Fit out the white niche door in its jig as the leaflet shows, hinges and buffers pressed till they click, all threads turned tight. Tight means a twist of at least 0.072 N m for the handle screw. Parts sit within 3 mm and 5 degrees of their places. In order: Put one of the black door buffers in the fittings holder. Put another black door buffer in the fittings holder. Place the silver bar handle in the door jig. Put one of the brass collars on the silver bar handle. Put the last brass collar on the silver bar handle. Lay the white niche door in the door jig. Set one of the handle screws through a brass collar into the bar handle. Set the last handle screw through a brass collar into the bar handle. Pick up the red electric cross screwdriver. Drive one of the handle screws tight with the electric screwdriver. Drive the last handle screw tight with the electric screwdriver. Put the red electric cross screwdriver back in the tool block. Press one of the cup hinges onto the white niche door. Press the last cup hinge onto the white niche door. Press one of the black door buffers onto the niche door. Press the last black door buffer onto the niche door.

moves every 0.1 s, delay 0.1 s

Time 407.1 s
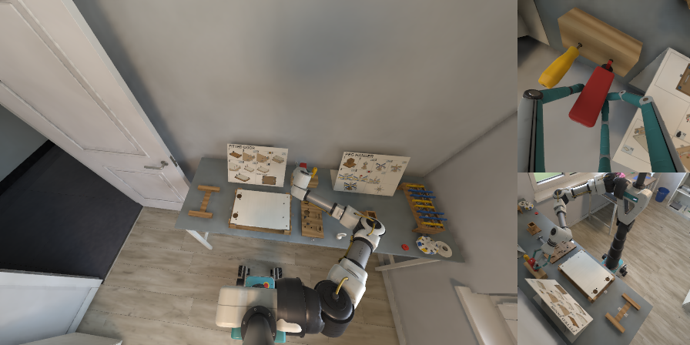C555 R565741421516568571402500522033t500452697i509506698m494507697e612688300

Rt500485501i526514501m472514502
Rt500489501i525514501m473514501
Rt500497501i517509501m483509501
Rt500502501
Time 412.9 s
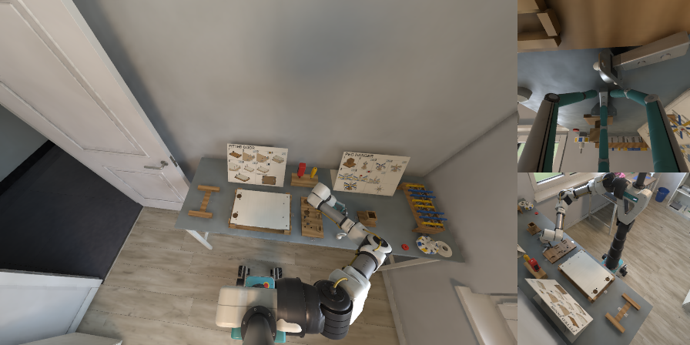C555 R629779359559580489555470578030t500479699i518511700m481511699e618700283

hold
hold
Rt500502500i498498500m502499500
Rt500504500i496497500m504497500
Rt500504500i496497500
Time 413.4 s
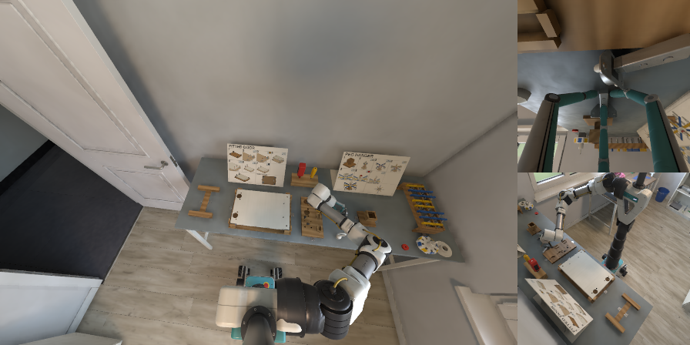C555 R629780359559580490554470578025t500481699i516509700m483510699e619700283

Rt500504500i496498500m504497500
Ri496498499m504498499
Rt500504499i494497498m507496498
Rt500504499
Ri495497498
Rt500504499
Ri495496499
Ri495496498
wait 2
R500496499501500503500
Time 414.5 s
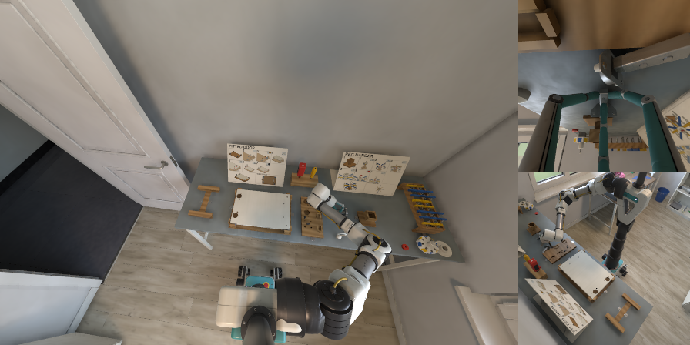C555 R629779359559580490554470578018t500485699i513508699m486508699e619700284

R502492499501500506500t500504498i496495498
R506486498502500512500
R509482497503500517500t500504499m503498500
R513478496504500522500
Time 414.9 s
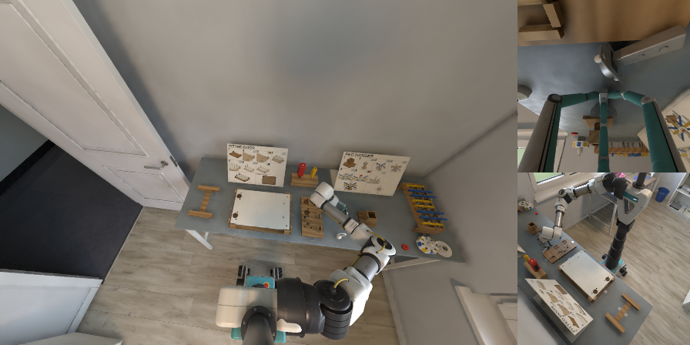C555 R631777359550586491557475578016t500484699i513507699m489506699e623696280

R516476496505500526500m503499499
R520476496505500528500e525470472
R522477495505500528500e522470474
R522481495505500525500
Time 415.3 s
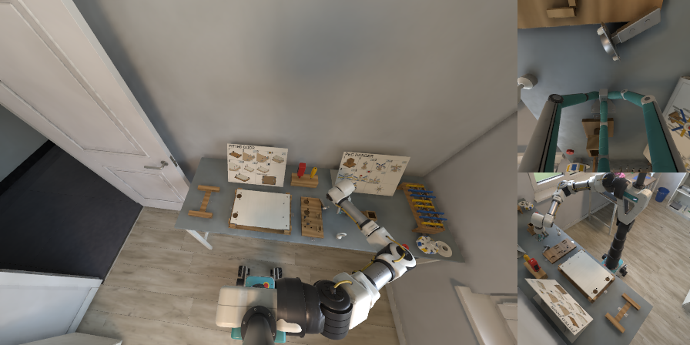C555 R635771358522597496563489577014t500485699i512507699m491505698e631687270

R521484496504501521500
R516489497503500515500
R510492498502500510500
R505495498
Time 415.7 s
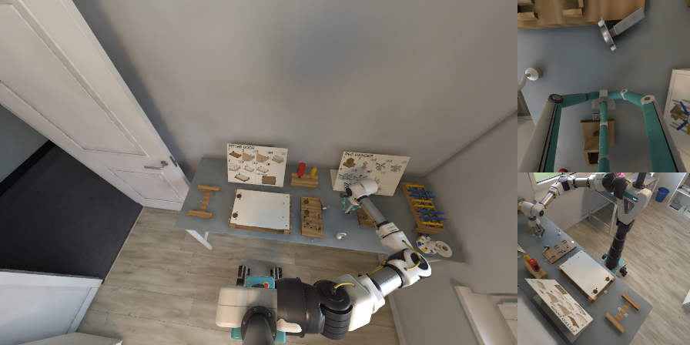C555 R639767358502600500564499577014t500485699i512508699m491505698e634682266

R501496498
hold
hold
Ri497495499
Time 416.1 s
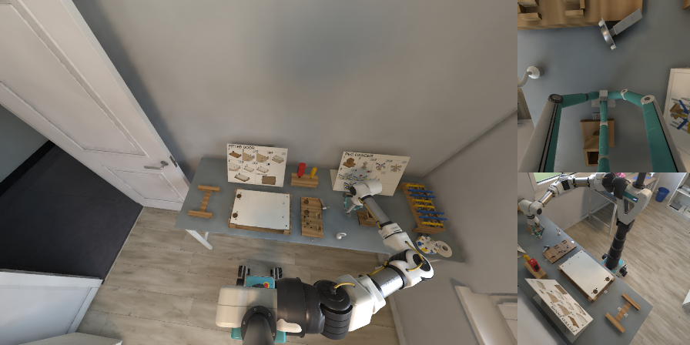C555 R640767357500600500564500577014t500485699i512508699m491505698e634681265

hold
hold
R499496499
R499491499
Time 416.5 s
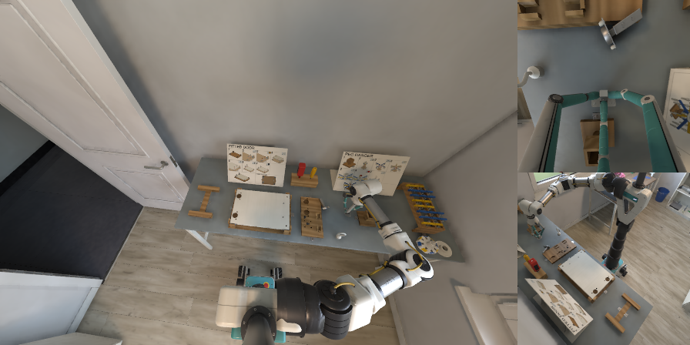C555 R640766357500600500564500577014t500485699i513508700m491505698e634681265

R499482499
R499478499
R499477499
R498483499
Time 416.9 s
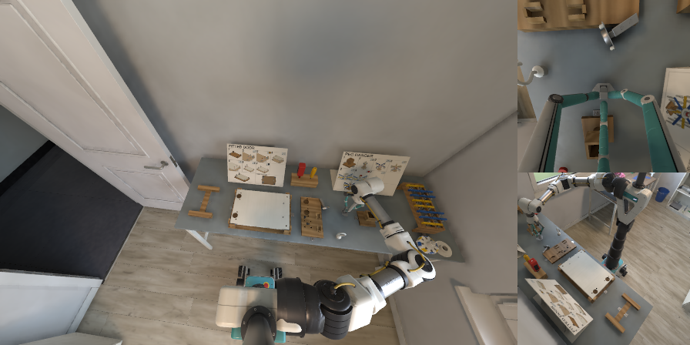C555 R640761357500600500564500577014t500485699i513508700m491505698e635679265

hold
R498495499
R499497499t500505498i495494497m501499499
Rt500506498i494493497m502498499
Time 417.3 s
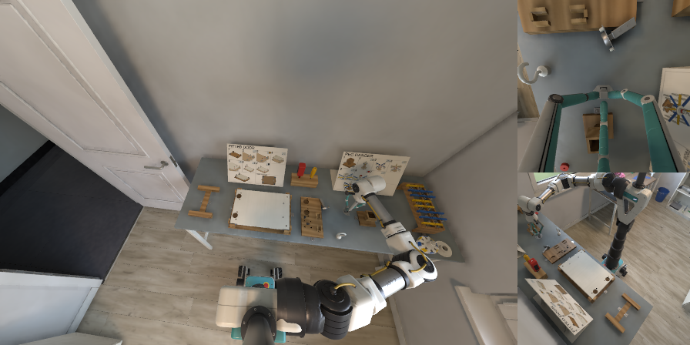C555 R640759357500600500564500577014t500485699i513507700m492505698e635679265

Ri493493497m503498499
R498498499t500507498i492491497m504498499
R492497499503500499500i491491496
R482495500506500498500m502499499
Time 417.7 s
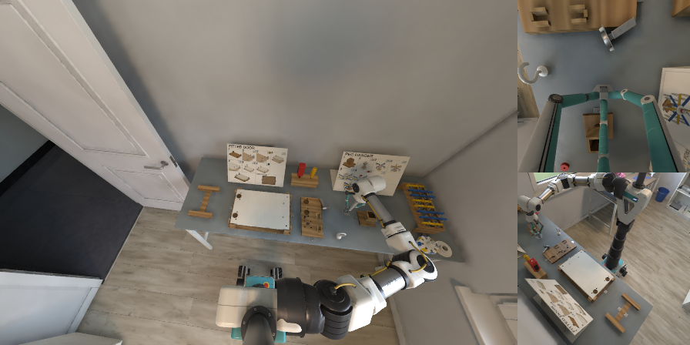C555 R639759357500600501564499577010t500485699i512507699m495503696e635679264

R467492500512500495500
R453490501517500493500
R438488502523499490500
R426486503527499490500
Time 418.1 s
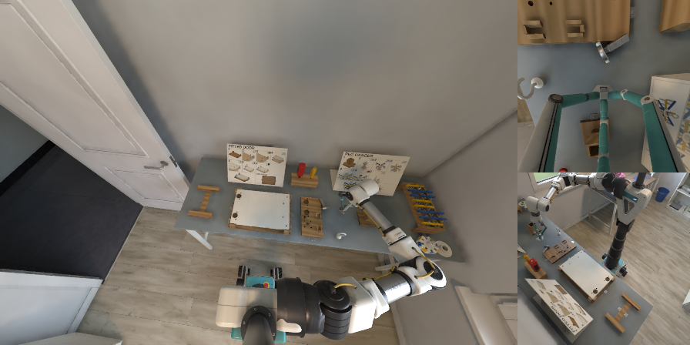C555 R627756360509598518564481575009t500485699i512508699m496502696e637676256

R419486504528499491500
R416486505528498493500
R416487506525498496500e495520503
R418488507522497499500
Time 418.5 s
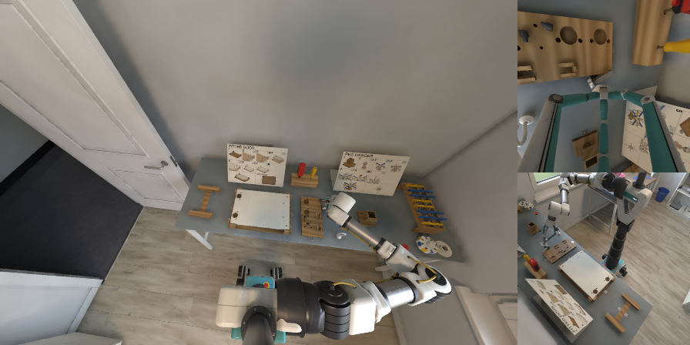C555 R601752364517587547559453565009t500485699i512508699m496502696e637679254

R419488508519497503500
R420489509516497505500
R421490509512496507500t500508497i493490496
R421491509509496508500
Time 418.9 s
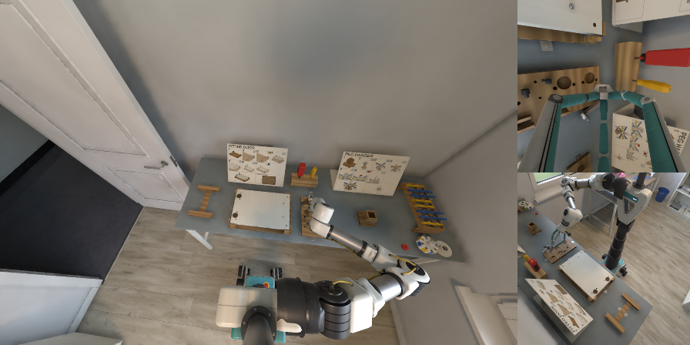C555 R575748368512577563559443557009t500486699i512508699m496502696e632693261

R422492510505496509500e471537533
R422492511502496509500e467533538
R422492512497495510500e464528543
R422493512493495511500e460524546
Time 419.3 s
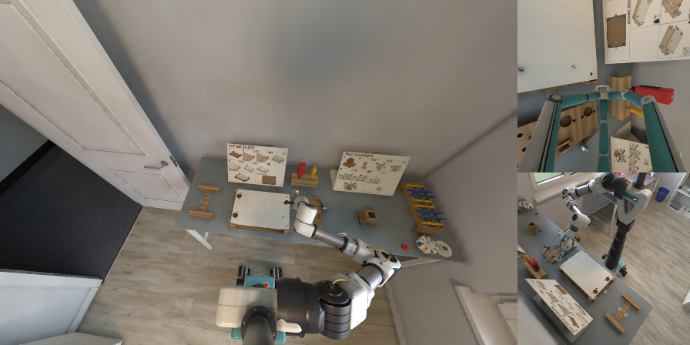C555 R548745372501575566562448558009t500486698i512508699m496502696e620706274

R422494512489495511500e455518550
R421494513487495510500e451513553
R421495514483495508500e444506558
R420496514480496507500e437500560
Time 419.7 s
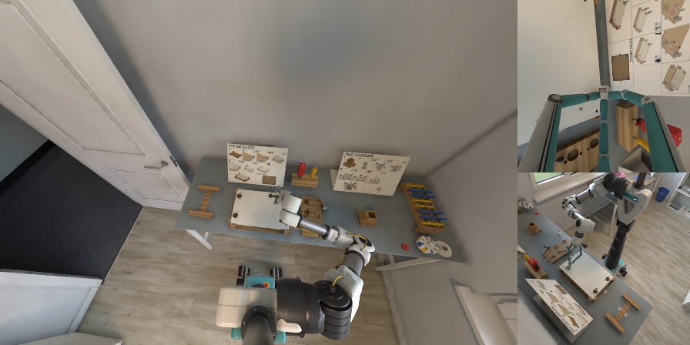C555 R525744376490582556564462567009t500486698i512508699m496502696e609710287

R420497515475496505500
R420497516473496503500
R423498515472496502500
R427499514473496502500t500506498
